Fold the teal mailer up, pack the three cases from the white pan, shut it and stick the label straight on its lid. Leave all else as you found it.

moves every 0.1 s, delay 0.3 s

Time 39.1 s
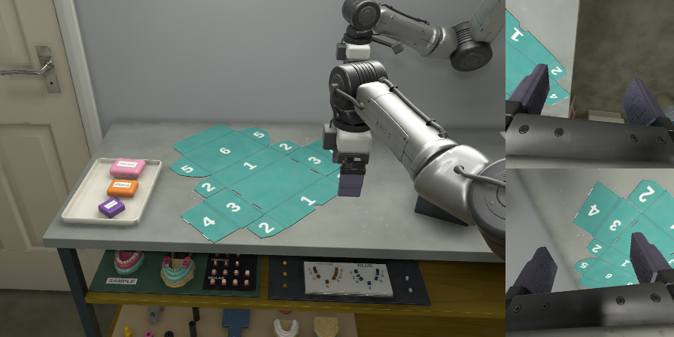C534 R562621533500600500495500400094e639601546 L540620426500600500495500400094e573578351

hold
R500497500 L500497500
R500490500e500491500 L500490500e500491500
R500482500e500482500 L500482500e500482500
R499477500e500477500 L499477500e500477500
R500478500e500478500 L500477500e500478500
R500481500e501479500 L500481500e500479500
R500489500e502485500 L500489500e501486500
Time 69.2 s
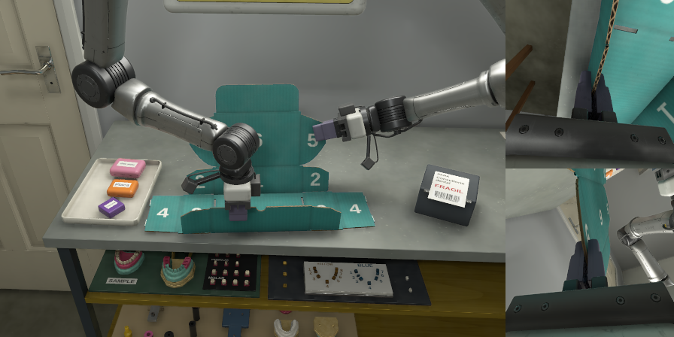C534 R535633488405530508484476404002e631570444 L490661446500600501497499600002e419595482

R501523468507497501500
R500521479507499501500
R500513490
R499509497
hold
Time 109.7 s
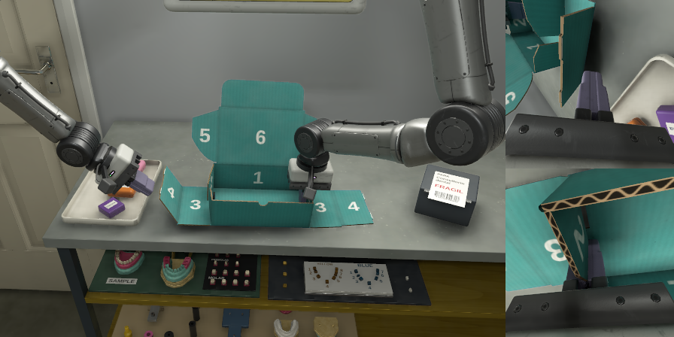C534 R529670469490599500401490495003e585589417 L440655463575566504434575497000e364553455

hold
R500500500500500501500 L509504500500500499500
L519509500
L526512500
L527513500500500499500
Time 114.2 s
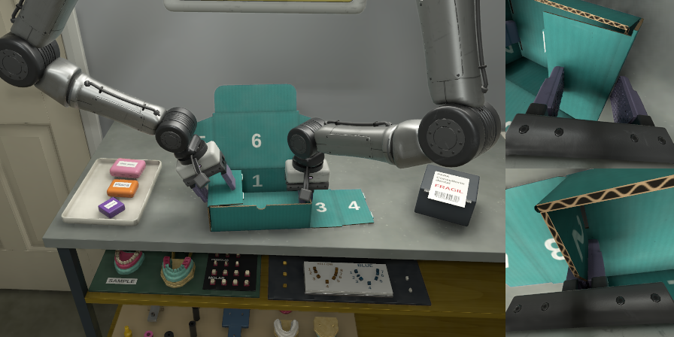C534 R529670469500600500400500495003e582590417 L479657464542591502409542496057e386578473

L500512500499500518500e525515505
L499514500499500516497
L498516500499500511500
L498517500499500506479
L495514499
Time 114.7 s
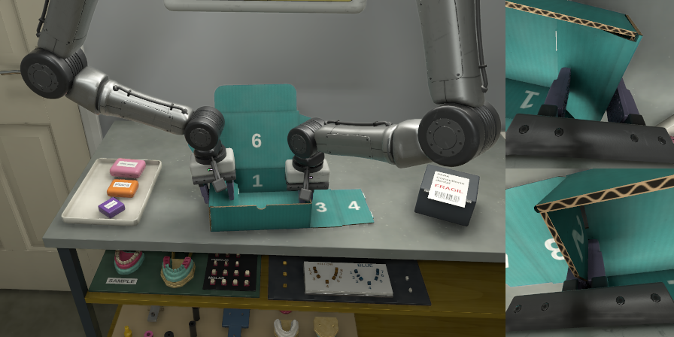C534 R529670469500600501400500495003e582590417 L478662464506600501400506495043e400587476

L495510499500500500490
L495507499500500499473
L493506499
L492506499
hold
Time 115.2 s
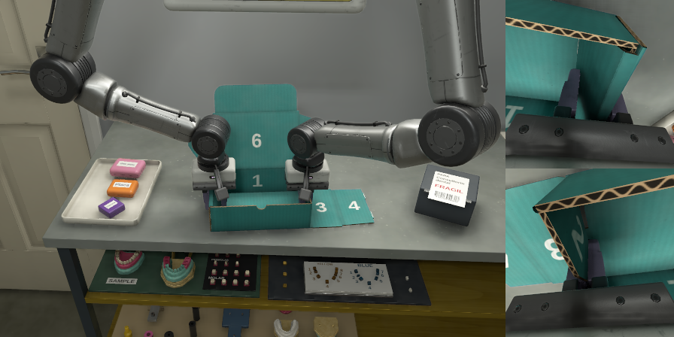C534 R529670469500600501400500495003e582590416 L476666464501600500400501495027e401588475

hold
hold
hold
hold
L492504499
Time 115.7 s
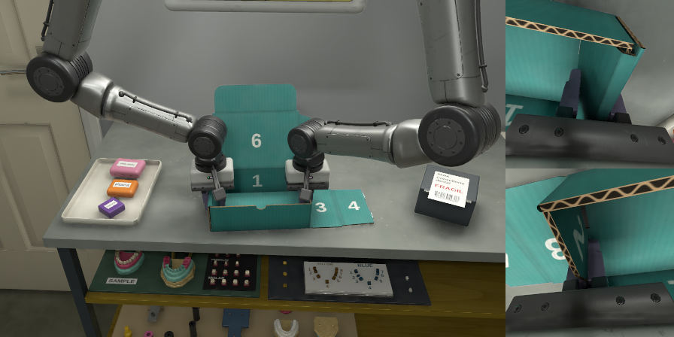C534 R529670469500600500400500495003e582590417 L476667464503600500400503495024e400587475

L491503499
hold
hold
hold
L495503499500500504500
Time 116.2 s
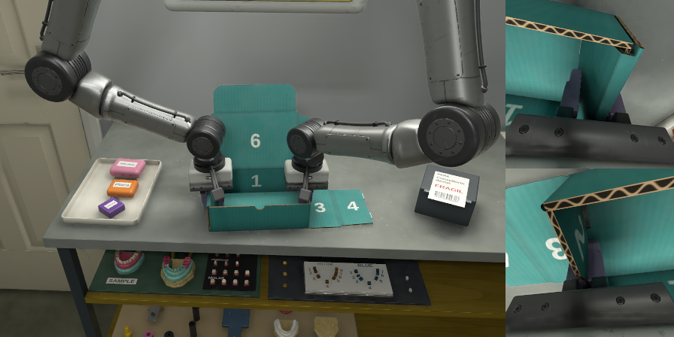C534 R528670469500600500400500495003e582590417 L475667464504600500400504495023e399587475

hold
hold
L495501499
L495499499
L495498499
hold
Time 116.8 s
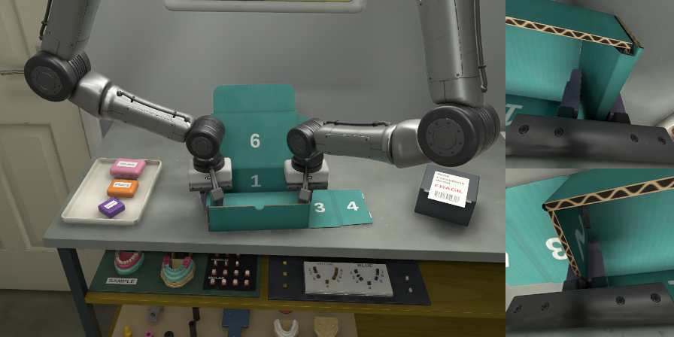C534 R528670469500600500400500495003e582590417 L475666464503600500400504495022e399587475

L497501500
hold
hold
hold
L500500500500500500504
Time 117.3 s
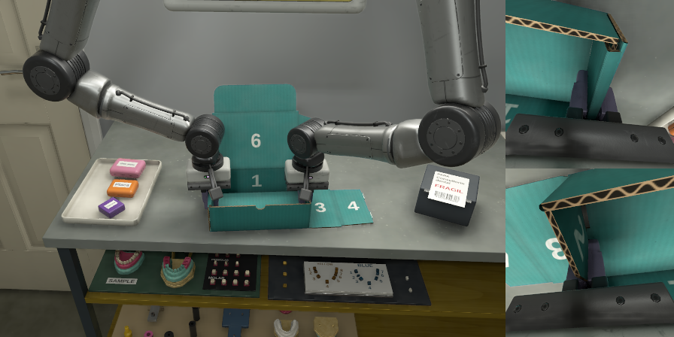C534 R528670469500600500400500495003e582590417 L473666464501600500400501495009e399587475

hold
hold
L500504500
L500508500
L501511500e504503503
L501511500
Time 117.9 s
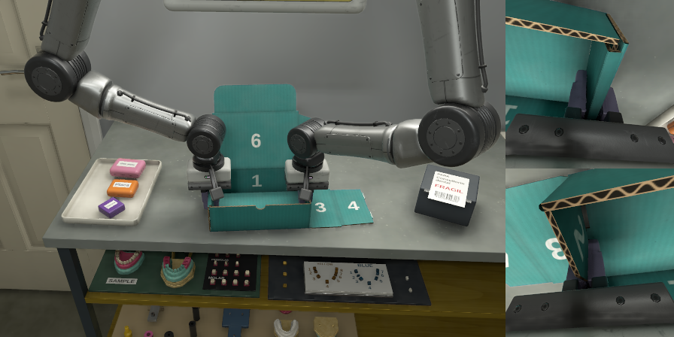C534 R528670469500600500400500495003e582590417 L473666464500600500400500495013e399587475

L500511500
L500514500
L499515500
hold
hold
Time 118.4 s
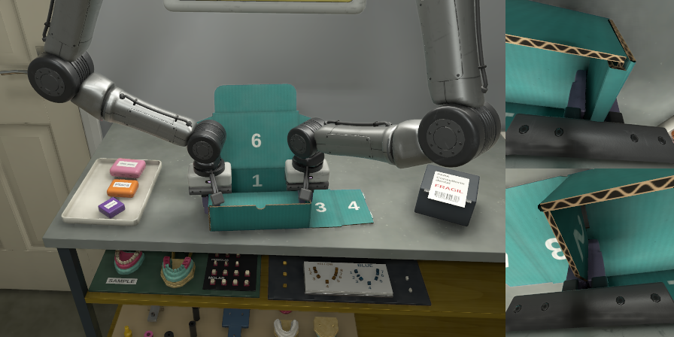C534 R528670469500600500400500495003e582590417 L474669464501600500400501495013e401588475

R500501500499500500513 L499509501500501501487
L499505502
L499505502
R500499500 L500505502
R501489499
R501475498
